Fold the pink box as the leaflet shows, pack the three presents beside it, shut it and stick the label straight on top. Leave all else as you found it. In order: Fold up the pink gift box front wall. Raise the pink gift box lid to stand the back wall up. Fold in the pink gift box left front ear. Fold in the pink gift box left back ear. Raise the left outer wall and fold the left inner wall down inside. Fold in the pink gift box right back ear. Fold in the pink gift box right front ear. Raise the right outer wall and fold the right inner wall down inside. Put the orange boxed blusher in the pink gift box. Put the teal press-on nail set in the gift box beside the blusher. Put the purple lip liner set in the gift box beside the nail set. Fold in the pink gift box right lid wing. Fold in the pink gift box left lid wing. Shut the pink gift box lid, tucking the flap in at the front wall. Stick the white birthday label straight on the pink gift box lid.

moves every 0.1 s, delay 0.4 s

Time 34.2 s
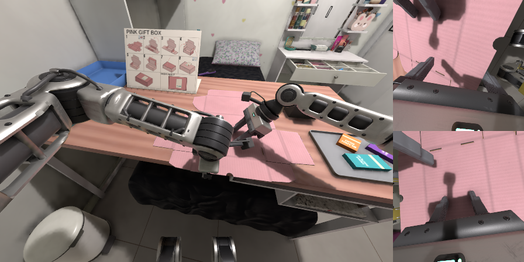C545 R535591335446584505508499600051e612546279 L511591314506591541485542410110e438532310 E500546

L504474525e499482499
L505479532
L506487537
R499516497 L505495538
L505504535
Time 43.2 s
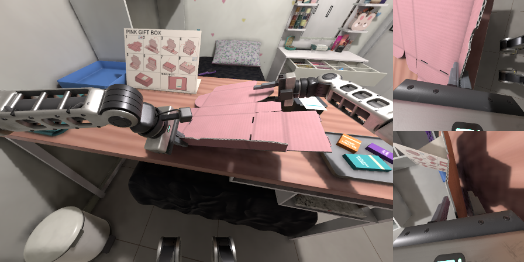C546 R559569374413535535532594485045e609546282 L492579318545584529481541411003e396532292 E500546

R500500500500500500460
R500500500500500500460
R500500500500501500460
R500500500500501500488
R499499500501500500500 L501500500499500499500
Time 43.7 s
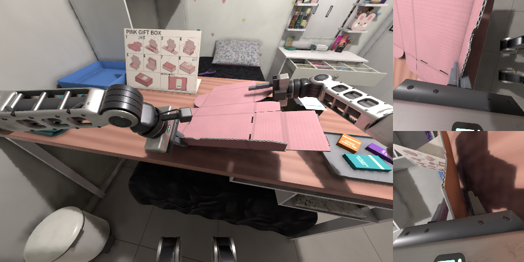C546 R556570375413535535532594485045e607547284 L492579318545585530481541411003e396532292 E500546

R497496501507498501500 L501499500500500502500
R495492502514496502500 L500498501502500505500
R491490503517495502500 L498498502503499507500
R487489504517494502500 L495498502503498507500
R486490504517494502500 L494497503503498507500
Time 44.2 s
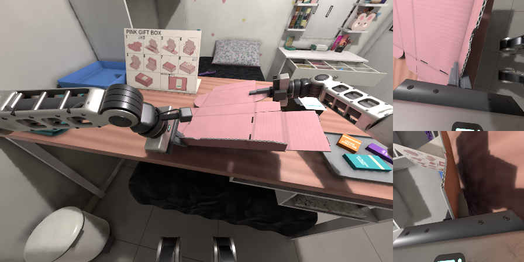C546 R556569375413534535531594486002e607547284 L492579318544585529481541411003e396532292 E500546

R486490502518495502500 L494497503503498507500
R487490500518495502500 L495497503503498507500
R487490499518495503500 L495496503503497507500
R487491497518496503500e490515501 L495495503503497507500
R487491495518496502500e490517500 L495495504503497507500
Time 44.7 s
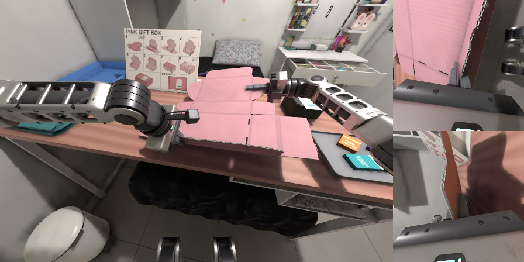C546 R551564377408520534527594519002e604551286 L490578318531589534477542412003e400529296 E500546

R487491494519496501500 L495496505504497505500
R485491492518496500500 L495497505503497504500
R483489491518496498500 L495497505503497502500
R481488490518496496500 L496498505502497499500
R479489489517496495500 L495499506502496498500
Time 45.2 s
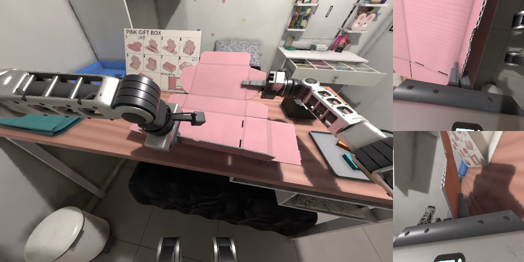C546 R545558376405504531521584551002e599557287 L486576319516591538474541413003e405525299 E500546

R479490488517496495500 L495499506502496498500
R480491487517496495500 L495499506502497499500
R481491486517496496500 L495499505502497499500
R481493485517496496500e501502498 L495500505502497499500e496497497
R481494485517496496500 L494500505502497499500
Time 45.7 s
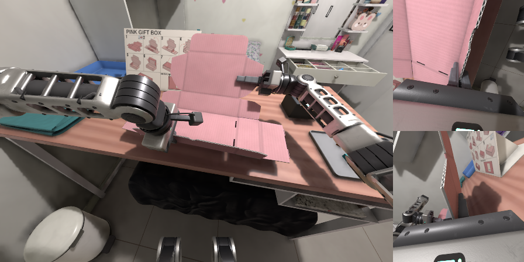C546 R538551372404500527522561577002e598560286 L483577320511591540477541412003e405524299 E500546

R482497484517496497500 L494501504501497499500
R483500484517496497500 L494503504501497500500
R484503484517496497500 L495505504501497500500
R483506483517497497500 L494507504501497499500
R484508483518497497500 L494508504501497499500
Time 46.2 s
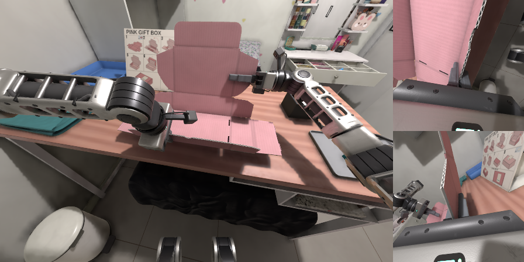C546 R528547365402501521520527594002e598562285 L479578322509591541482542411003e402524297 E500546

R484510483518496497500 L494508504501497500500
R485512484517496498500e498510494 L494508504501497500500
R487513487514497498500 L494508504501497500500
R493511503502498500500 L497508503
R499509520489499501500 L499509502
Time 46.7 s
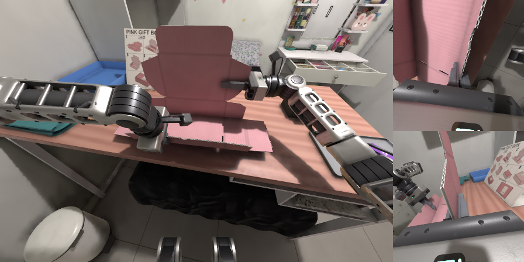C546 R521549357401501516516496599002e597566282 L476582323507591541487542410003e400526296 E500546

R502510528483500502500 L501510501
R503512530482501502500 L501510500
R503512530482501502500 L501508500
R503511528484501502500 L500505499
R502509517491501500500 L500503499
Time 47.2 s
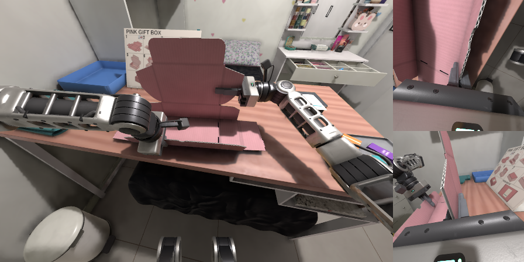C546 R517555360401501512512492599002e593568284 L473587324506590542490543410003e399529295 E500546

R500505506498501499500
hold
hold
hold
R499502500501500499500 L500502499499500499524
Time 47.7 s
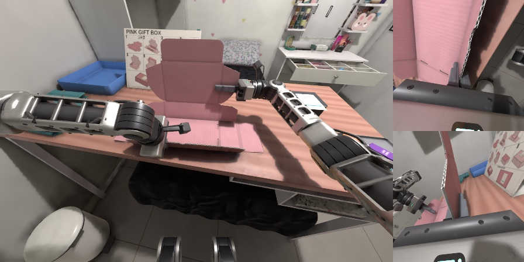C546 R519559372401499512512520597002e583563294 L474589324504590544490544411003e400530296 E500546

R500501499 L500499498498499499500
L495485493495494496500
R500501499501500499500 L488468488493489492500
L482465483492487491500
L477470483491487492474
L469484485491487492500e469494466
L463500486491487492500e465500457
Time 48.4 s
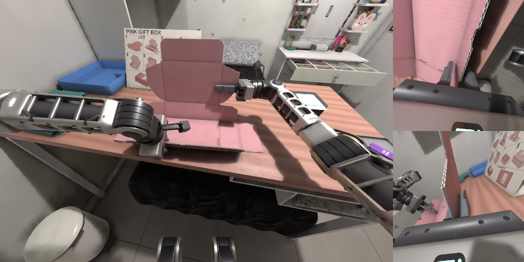C546 R519559372401499512511520597002e583563294 L473587323505591541495541409027e398529295 E500546

L464515489492487492500
L471525493492487492500
L483535497491487492500
L492538502491487492500
L493521513492487495500
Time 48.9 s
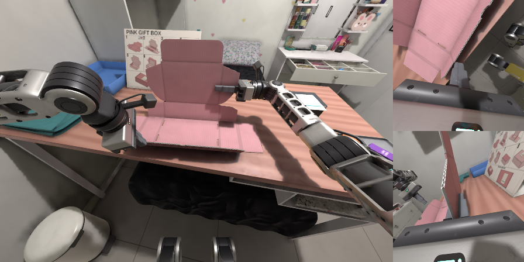C546 R519559372401499512511519597002e583563294 L458575314512595527523524406000e383525278 E500546

L492500523491488498500
L495490528490488499500
L499488528490487499500
L505487526490486500500
L511487524490486500500
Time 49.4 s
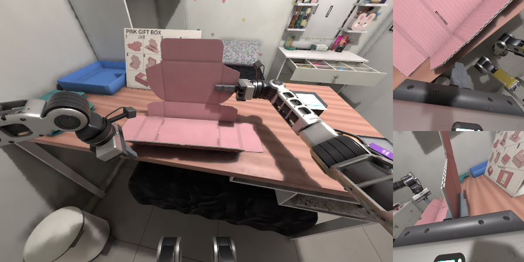C546 R519559372401499512511519597002e583563294 L449590315520597516548504413000e377531268 E500546

L518489521491486501500e522493529
L523491516493486501500e522492527
L528494509495486500500
L531497503497485500500
L531500495498484501500
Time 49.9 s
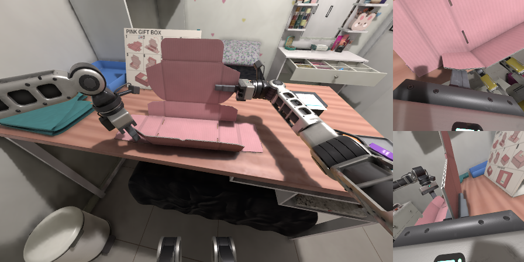C546 R519559372401499512512519597002e583563294 L450584329519598501569488428000e385530281 E500546

L527502492498486500500
L512502510499491498500
L495501531500494496500
L481501537501494491500
L474502533502492487500
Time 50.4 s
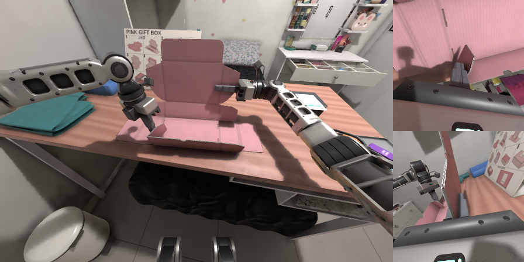C546 R519559372401499512511519598002e583563294 L465581332517598497586483452000e396528293 E500546

L466504525503490486500e478507480
L462504518503490486500
L461504516503490487500
L463505518503490487500
L472506527503491486500
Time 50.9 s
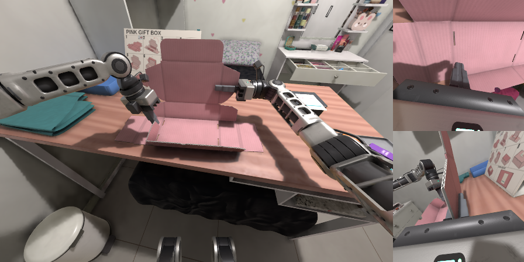C546 R519559372401499511511519598002e583563294 L461582345530595500590472466000e396531292 E500546

L483507537503491486500
L496507542503490487500
L504506545503490487500
L508505546503490486500
L512505543502492487500
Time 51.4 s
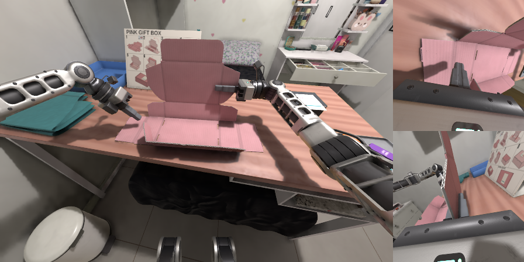C546 R519559372401499512511519598002e583563294 L442585357553584513584450481000e387536283 E500546

L526507521497499493500e533504524
L538506497492506499500e525497519
L525497481491509501500
L505490472492508501500
L499486469493507503500
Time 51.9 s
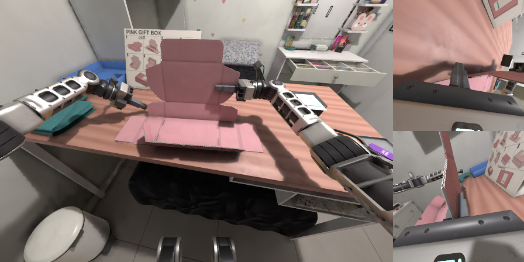C546 R519559372401499512511519597002e583563294 L444588381569567527571430492000e401545295 E500546

L507486470493507506500
L516488474493507509500
L521490478493507511500
L526493485495505512500
L529497491498503513500e514483512
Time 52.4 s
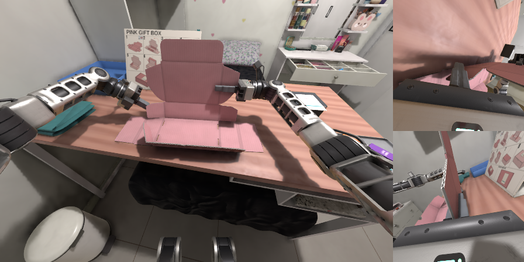C546 R519559371401500511511519598002e583563294 L453586371571570508571430493000e403542296 E500546

L530501498499502514500e522486515
L529503503500501513500e526490515
L518503504501501508500
hold
hold
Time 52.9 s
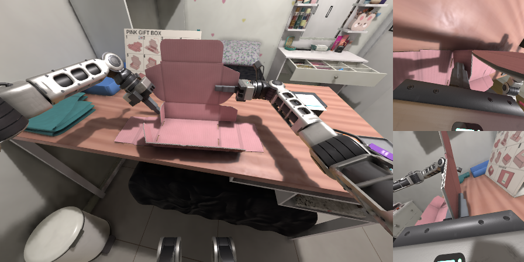C546 R519559371401500511510519598002e583563294 L465582361554584494584446492000e405534299 E500546

hold
hold
hold
hold
L500501501
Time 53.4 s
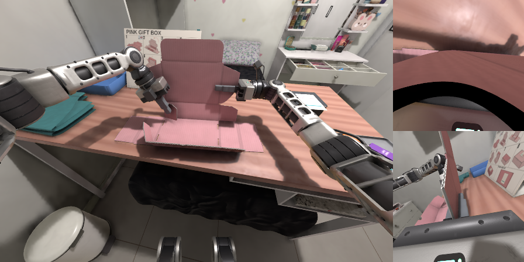C546 R519559372401499512511519597002e583563294 L473582362543590494590457490000e412531303 E500546

hold
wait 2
L485493487496494498500
L469485475492489495500
L459484477491487494500
L456488485490487494500
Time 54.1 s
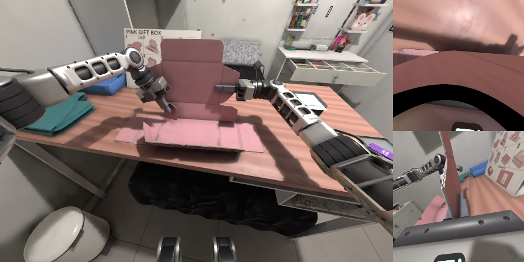C546 R519559372401499512511519597002e583563294 L473582362543590494590457490000e412531303 E500546

L453491493490488493500
R500502500 L451494498490488493500e483500485
L452496501490488494500e488498487
R501501500501500500500 L452497502491487494500
R506498500501500504500 L452501502491487494500
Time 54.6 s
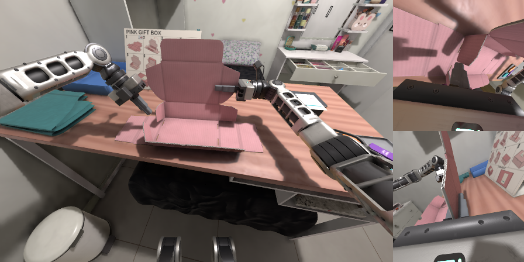C546 R519559372401499512511519597002e583563294 L454576353552585491585449515000e397531293 E500546

R512494499501500509500 L454508502491488495500
R515491499502500511500 L465520499491488495500
R514492498502500511500 L476529496491489495500
R508495499501500508500 L487521497494493497500
L499507499498497499500
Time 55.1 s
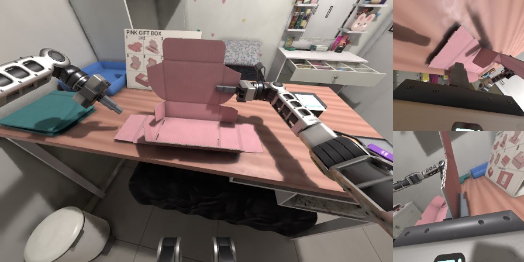C546 R521559371401493512510520598002e583564293 L424576354565575491570445546000e390533287 E500546

L512501499496495500500
L522500497492492501500
R500500500501500501500 L526500497491491501500e495497496
R499500500 L526499497491490502500e495496496
R496502500501500498500 L526491497490489503500e496494498
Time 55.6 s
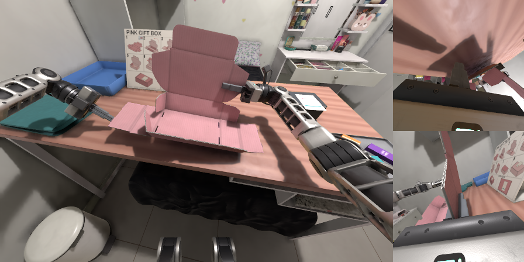C546 R525556371402484512508520598002e582566292 L419584353570571492560447560000e390538286 E500546

R492505500501500495500 L524484496490489505523e496489497
R490506501500500494500 L521482491490489506500
R490506501500500493500 L520483485490488507530
R490506501500500493500 L520487481491488508500
R490506501500500493500 L522489479491488508522
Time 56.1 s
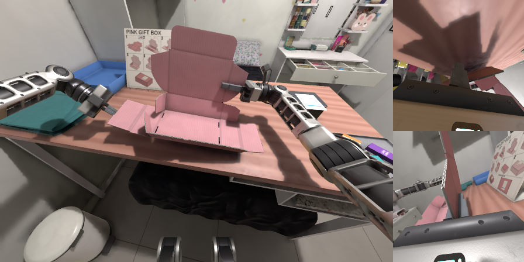C546 R524557371401488512509519598002e583565293 L434580350568573493548464580016e387534283 E500546

L523490478491488508500
L524492477492488508531
R500502501 L523494474493489509500
L520497474495489511508
L514501479500489510500
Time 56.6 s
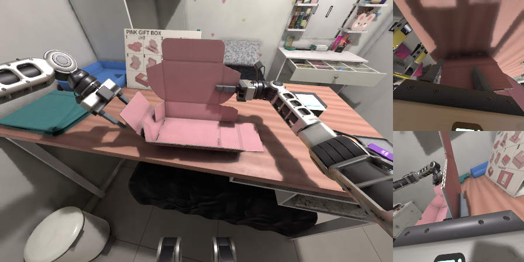C546 R519559371401499511510519598002e582563294 L444574341559581494533483593068e383530279 E500546

L509504488507490508505e495492491
Re504499499 L507508493510490507500
L507509495509489507500
L508513497508488507500
L508515500507489507500
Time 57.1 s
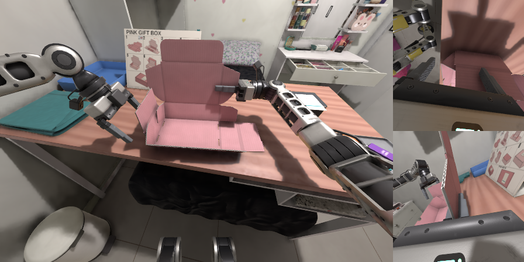C546 R519560371401500511510519598002e582563294 L454572329544590501514492599110e381525276 E500546

L505510500504494505500
L502504500501498502500
L500503500
hold
R500502500501501500500 L500503502
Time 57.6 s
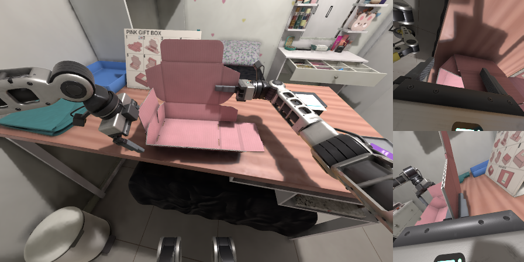C546 R519560371401500511511519598002e583562294 L458578327529593524496476597110e381523275 E500546

R500501497502500499500 L502502509500499501500
R499500493504500499500 L504501518502498503500
R498499490505499499500 L504498521503498505500
R498499486505499499500 L503495520504499505500
R498499482506499499500 L502493519505499505500
R498500480507499499500 L502493517505498505500
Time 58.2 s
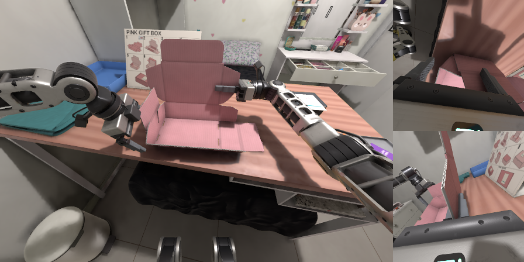C546 R519559371401499511511518598002e584563294 L458578329527593527494474596110e382523277 E500546

R498502480507498499500 L502495511504499503500
R498503482506498499500
R498503488503498499500
hold
L500500501
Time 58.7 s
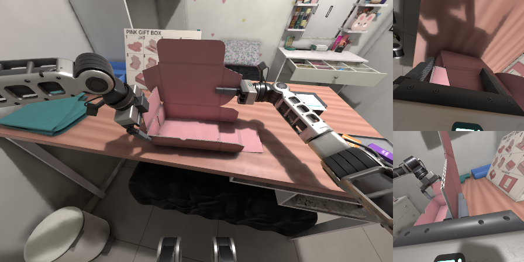C546 R518558364401499512512506599002e589567287 L460576338517592534494466594110e388521284 E500546

hold
L500500501500501500496
R498504497 L503500502501506502500
R499505497 L505499502502512503496
L507499503502515504500e503496503
L507499502502516505497
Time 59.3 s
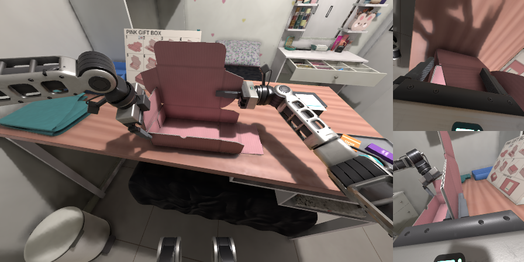C546 R518558359401499513513498599002e592570284 L460575339516592536494464593110e388520285 E500546

L508501501500516505500
L509503499497515506500
L510504498496515506500
L510503498495515506500
L509504499493515506500
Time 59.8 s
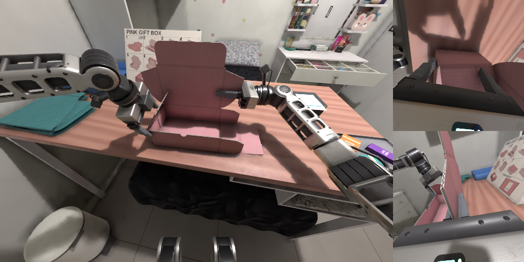C546 R518558359401499513513498599002e592570284 L462574340517592535515462591100e390519286 E500546

L508505500492514506500
L507505500492513506500
L506505501492513506509
R498505499 L501505501495514507500
R498505501 L495504501498516508500e508495505
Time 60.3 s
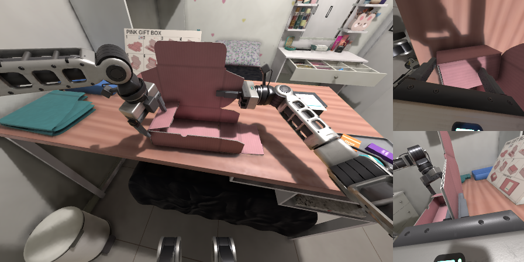C546 R518558359401499513513498599002e592570284 L466576339513596523542474587101e395518291 E500546

R498505503 L492504502500517509500
R499505504 L493504505502517508500
L494504507503517508500
L494504507503516508489
L497506508505516507500
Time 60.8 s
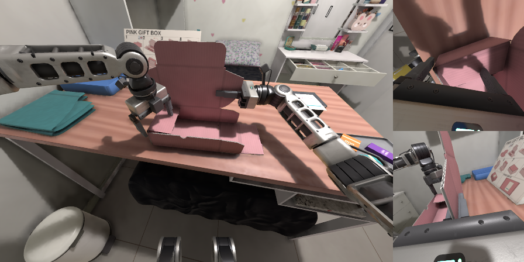C546 R518558360401499512512499599002e591569285 L466578339504599511566490575110e402517297 E500546

L498507510507516505487
L500507511508517504500
L500508511508516504487
L501508511508516504500e499500499
L500508510508516504486
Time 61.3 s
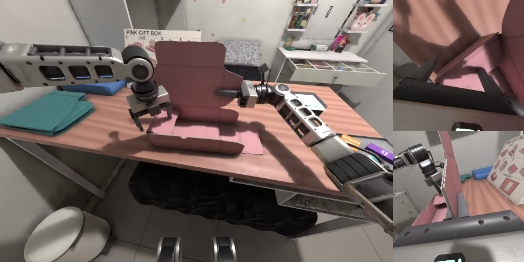C546 R518558361401499512512499599002e590569286 L464579342494598519586496550098e404516298 E500546

L500509509508516504500
L498509508509515503487
L499510507509515503500
L499510506509515504500
L500511505510514507500
